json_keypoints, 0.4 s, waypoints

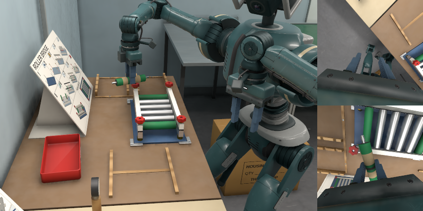R 396 -290 134, 0 0 -100, 1 100 0, 27. L 305 249 202, 0 -1 -100, 22 -98 0, 52. Base. Camera 882 835 647, -43 -78 -45, -88 47 3
{"right": {"points": [396.2, -289.8, 254.1, 395.9, -313.3, 134.1, 396.5, -266.2, 134.1]}, "left": {"points": [305.6, 249.5, 321.6, 313.3, 213.8, 201.8, 297.7, 284.0, 201.5]}, "base": [0.0, 0.0, 0.000]}

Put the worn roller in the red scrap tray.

{"right": {"points": [396.0, -290.3, 254.7, 395.9, -310.7, 134.7, 396.4, -269.5, 134.7]}, "left": {"points": [305.6, 249.3, 321.5, 313.1, 213.7, 201.6, 297.6, 283.9, 201.3]}, "base": [12.8, 13.8, 0.138]}
